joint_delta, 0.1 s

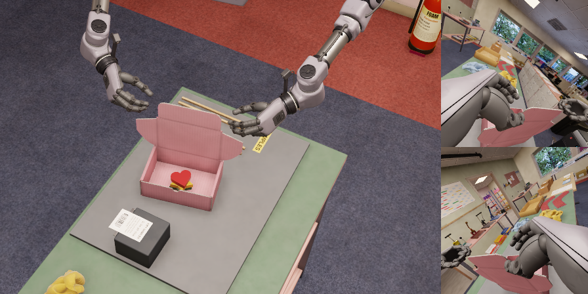R joints -51 22 132 89 -36 -9, 194 -114 287, -2 93 -38, 100 2 0, 30, tips 15 24 124, 22 69 125, 5 69 125, -11 40 66, -27 38 59. L joints -54 34 131 105 -26 -16, 190 144 287, 1 -93 -38, -100 -1 0, 30, tips 15 -24 124, 22 -69 125, 5 -69 125, -11 -40 67, -27 -37 59. Torso joints 794. Base. Camera 1353 326 1595, -62 -12 -77, -25 97 6

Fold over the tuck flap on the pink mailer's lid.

R510430492451451499497t500503500i500498500m500496500r500501499l500500500 L513413499404441541497t500497500i500503500m500502500r500500500l500500500 B500500500
